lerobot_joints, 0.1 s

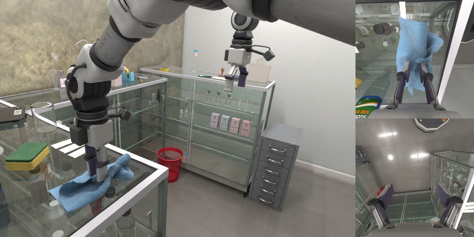R joints 145 0 99 0 -46 0, 564 -248 1178, 0 0 -100, 0 100 0, 96. L joints 115 -3 65 2 -49 94, 688 216 1028, 0 0 -100, -100 -3 0, 22. Torso joints 789. Camera 275 469 1346, 55 -75 -36, -79 -61 5
{"right_j1.pos": 145.1, "right_j2.pos": -0.1, "right_j3.pos": 98.6, "right_j4.pos": 0.0, "right_j5.pos": -46.4, "right_j6.pos": 0.0, "right_grip.pos": 100, "left_j1.pos": 114.5, "left_j2.pos": -3.4, "left_j3.pos": 64.8, "left_j4.pos": 1.8, "left_j5.pos": -49.5, "left_j6.pos": 93.6, "left_grip.pos": 23, "t1.pos": 788.6}

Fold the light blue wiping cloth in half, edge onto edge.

{"right_j1.pos": 145.2, "right_j2.pos": -0.1, "right_j3.pos": 98.7, "right_j4.pos": 0.0, "right_j5.pos": -46.3, "right_j6.pos": 0.0, "right_grip.pos": 100, "left_j1.pos": 118.4, "left_j2.pos": -2.9, "left_j3.pos": 67.7, "left_j4.pos": 1.8, "left_j5.pos": -50.5, "left_j6.pos": 90.5, "left_grip.pos": 31, "t1.pos": 788.7}
